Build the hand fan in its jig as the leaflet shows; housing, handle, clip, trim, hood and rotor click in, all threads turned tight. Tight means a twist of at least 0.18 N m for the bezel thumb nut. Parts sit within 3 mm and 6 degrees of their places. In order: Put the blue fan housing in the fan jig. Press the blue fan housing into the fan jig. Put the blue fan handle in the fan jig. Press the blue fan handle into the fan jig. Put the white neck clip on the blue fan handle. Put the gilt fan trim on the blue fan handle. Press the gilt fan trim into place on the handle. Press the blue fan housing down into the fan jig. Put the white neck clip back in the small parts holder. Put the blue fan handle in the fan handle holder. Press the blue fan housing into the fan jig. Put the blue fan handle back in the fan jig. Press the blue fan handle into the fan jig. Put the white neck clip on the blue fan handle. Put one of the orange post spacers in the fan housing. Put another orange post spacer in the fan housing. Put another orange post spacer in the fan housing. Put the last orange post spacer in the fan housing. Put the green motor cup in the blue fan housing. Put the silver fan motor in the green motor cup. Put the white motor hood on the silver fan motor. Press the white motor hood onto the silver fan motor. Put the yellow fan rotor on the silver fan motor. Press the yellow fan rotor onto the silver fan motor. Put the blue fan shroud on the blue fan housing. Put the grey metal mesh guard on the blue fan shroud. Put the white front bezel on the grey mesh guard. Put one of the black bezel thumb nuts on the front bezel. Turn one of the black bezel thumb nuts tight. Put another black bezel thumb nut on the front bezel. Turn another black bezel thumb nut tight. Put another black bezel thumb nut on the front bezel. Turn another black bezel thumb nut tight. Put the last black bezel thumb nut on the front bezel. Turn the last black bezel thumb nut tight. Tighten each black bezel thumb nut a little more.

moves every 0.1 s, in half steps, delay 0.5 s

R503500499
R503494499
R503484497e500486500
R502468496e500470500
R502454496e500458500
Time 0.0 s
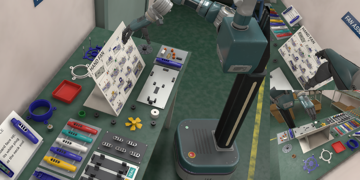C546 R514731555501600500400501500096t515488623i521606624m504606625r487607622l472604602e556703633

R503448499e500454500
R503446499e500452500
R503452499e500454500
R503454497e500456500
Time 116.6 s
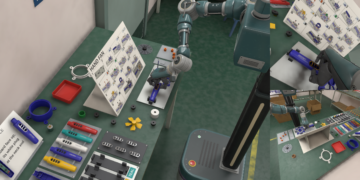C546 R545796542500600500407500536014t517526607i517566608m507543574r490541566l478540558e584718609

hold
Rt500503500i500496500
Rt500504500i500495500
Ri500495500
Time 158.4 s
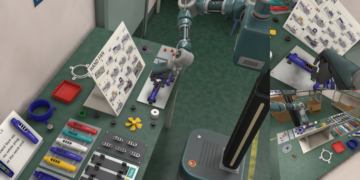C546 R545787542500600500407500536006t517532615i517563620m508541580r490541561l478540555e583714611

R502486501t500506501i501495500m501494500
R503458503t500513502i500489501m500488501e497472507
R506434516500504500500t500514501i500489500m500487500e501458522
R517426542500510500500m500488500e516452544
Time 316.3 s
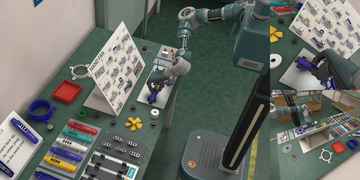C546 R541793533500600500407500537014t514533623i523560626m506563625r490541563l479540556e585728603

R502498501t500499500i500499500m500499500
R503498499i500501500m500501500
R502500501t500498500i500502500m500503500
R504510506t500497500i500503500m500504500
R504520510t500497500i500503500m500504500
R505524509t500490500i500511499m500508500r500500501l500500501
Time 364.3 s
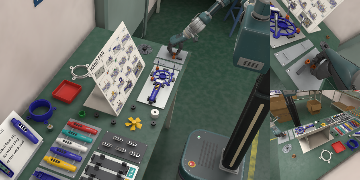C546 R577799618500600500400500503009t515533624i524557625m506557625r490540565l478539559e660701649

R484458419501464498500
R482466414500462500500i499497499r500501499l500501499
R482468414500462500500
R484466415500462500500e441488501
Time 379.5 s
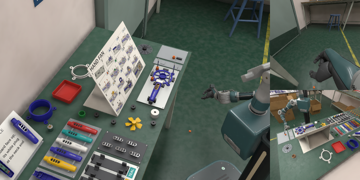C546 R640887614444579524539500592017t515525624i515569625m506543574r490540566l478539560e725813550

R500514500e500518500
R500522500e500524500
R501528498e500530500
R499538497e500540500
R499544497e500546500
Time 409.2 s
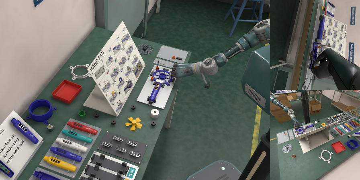C546 R571797572462562569410495456000t515537623i516554624m507544567r490542560l478541554e676722571

Rt500496500m500500502r500500502l500500502
Ri500502500m500500502
Rm500500502r500500502
Ri500501500m500500502
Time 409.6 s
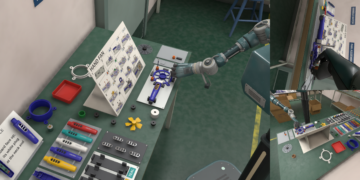C546 R571798572462562569410495456004t515533624i516559624m507544568r490542561l478541555e676722571

Rr500499501l500499501
Rm500500502r500499501
Rr500499502l501499502
Rm499499501l501499501
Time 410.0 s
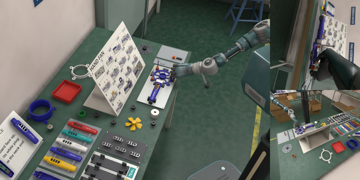C546 R571798572462562569410495456014t515527624i515566625m507544571r490542564l478541558e676722571

R499484497
R499458497
R499434497
R499420497e504438521
R501420498e503436519
R501432498e503444514
R499450497
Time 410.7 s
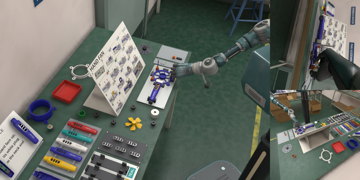C546 R571797572462562569410495456014t515526624i515567625m506544574r490540566l479539560e676722571

R499466497
R499480497
hold
hold
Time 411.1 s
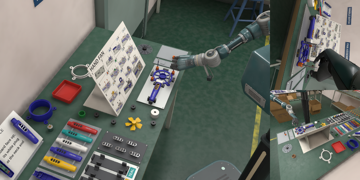C546 R571782572462562569410495456014t515526624i515567625m506543574r490540566l479539560e677710575

hold
Rt500499501i500502501m500500501
Rt500491502i500512502m500501512
Rt500478502i501524502m499511532
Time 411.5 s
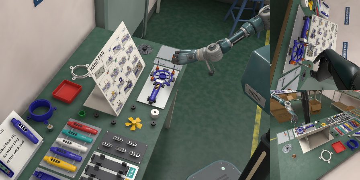C546 R571774572462562569410495456014t515526624i515567625m506543574r490540566l479539560e678704576

Rt501468499i504531499m498540546
Rt501471497i508523498m500560537
Ri507514497m501545517
Rt500492498i504506498m502527502
hold
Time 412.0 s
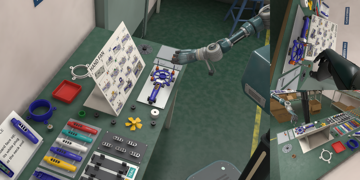C546 R571774572462562569410495456023t514521626i515575627m506543582r490540566l479539560e678704576

hold
R500500506493506506500t500505501i501496500m500492500
R501504513485512509500t500511501i501491500m500488500
R502506520477518512500t500512501i500492499m500488500
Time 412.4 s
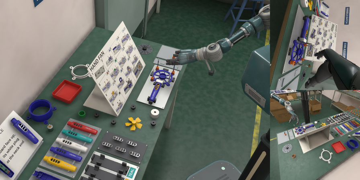C546 R571774572462562569410495456096t515489624i523603625m505599626r490540566l479539560e678704576

R501506522475522513500t500513500i500495498m500488500
R503506525472524514500t500512500i500493499m500488500
R501506524472524514500t500513500i500489500m500488500
R501508524473526513500t500512500i500487500m500488500e511522494
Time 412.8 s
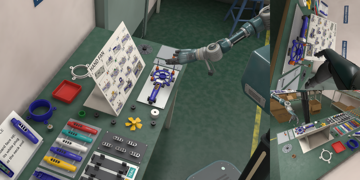C546 R571774573463563568409491459094t515491624i524598627m506601625r490540566l479539560e678705576

R501508524473526513500t500511500i500488500m500488500e507518494
R501506524474528511500t500510500i500488500m500488500
R503506525474528511500t500509500i500488500m500493500
R501508524476528510500t500509500i500495500m500495500
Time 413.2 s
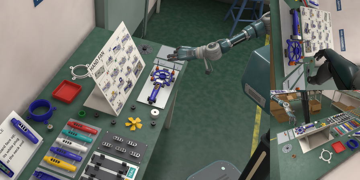C546 R572776578466572561406476476065t515507624i524588625m506585625r490540566l479539560e683711575

R503508525476530510500t500503500i500495500m500496500
R501506524477530508500t500504500
R503506525475532507500t500503499m500498499r500500499
R501506524476532505500t500502500m501500500r499500500
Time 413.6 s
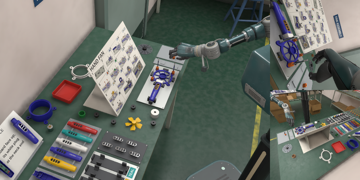C546 R573778583471580552406466501036t515521624i524572625m506570626r490540566l479539560e685715573

R501508524478532506500e486506498
R501508524479532504500
R503508525480532502500
R501506524480532502500m499500500
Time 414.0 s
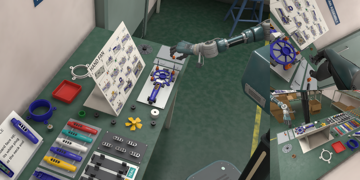C546 R573780589476587543411462526024t515527625i524566625m506565625r490540566l479539560e685719572

R501506524480534502500
R501506524480534500500
R501508524481534499500
R500508526481534499500e468500498
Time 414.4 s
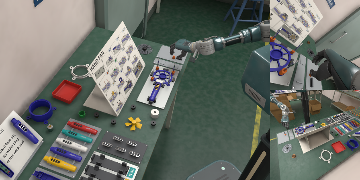C546 R574782594481592533422465552022t515528624i524565625m507566625r490540566l479539560e682721571

R503508525481536499500e466498499
R502506527482536497500
R501506524483536495500
R501506524485534494500
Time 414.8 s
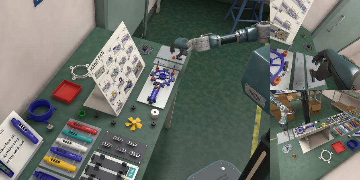C546 R575784599487596523438474574023t515528625i524565625m506566625r490540566l479539560e678723570

R501506524485534494500
R502506520487530495500
R500504515491522496500
R501504509495514496500
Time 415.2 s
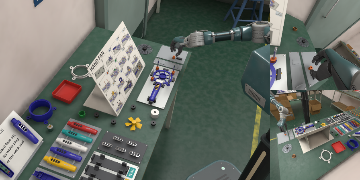C546 R575786605493599512459487590023t515528625i524565625m506566625r490540566l479539560e671723570

R500502504497510497500
hold
hold
hold
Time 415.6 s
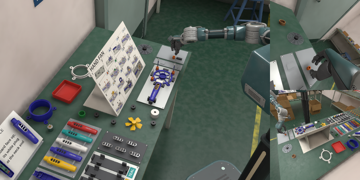C546 R576787609499600502480497598023t515528625i524565625m506566625r490540566l479539560e663723569

hold
hold
R501522498
R500542500
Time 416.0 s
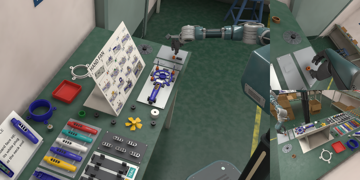C546 R576788610500600500486500599023t515528625i524565625m506566625r490540566l479539560e660723568

R499550497
R498538499e489510491
R500528496
R501516498
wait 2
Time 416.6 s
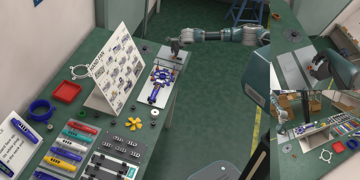C546 R576794611500600500486500599023t515528625i524565625m506566625r490540566l479539560e659725567

hold
hold
hold
Rt500505500i500495500m500495500
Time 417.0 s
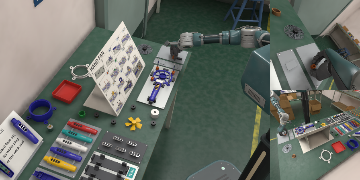C546 R576799610500600500485500599023t515528625i524565625m506566625r490540566l479539560e658727565

hold
Rt500505500i500495500m500495500
Rt500505500i500495500m500495500
Rt500505500i500495500m500495500
Rt500503500i500494500m500494500
Rt500503499i500498499m500499499
R499500497t501508497i499497498m500498498r500500498l500500499
